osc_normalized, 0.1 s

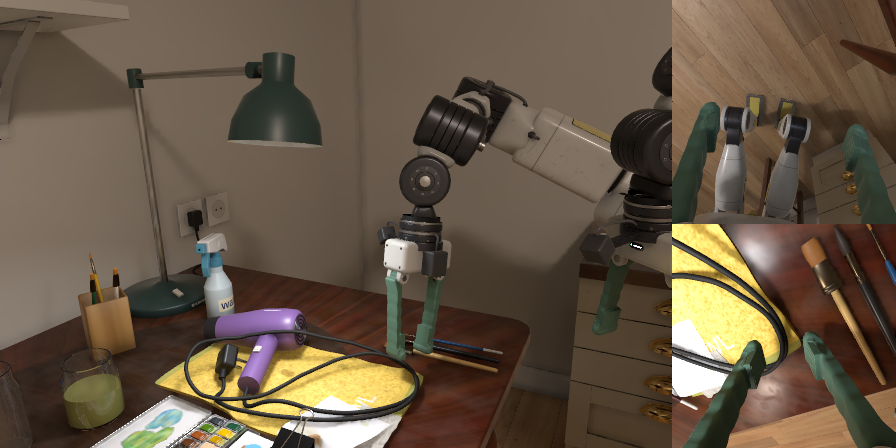R 679 -234 53, 15 13 -98, -92 -35 -19, 40. L 458 -28 115, -9 0 -100, 0 -100 0, 124. Camera 946 408 441, -23 -94 -27, -97 25 -4

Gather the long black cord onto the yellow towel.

[-0.021, 0.000, 0.076, -0.014, -0.016, 0.013, 0.35, 0.000, -0.001, 0.000, 0.000, 0.000, 0.000, -1.00]
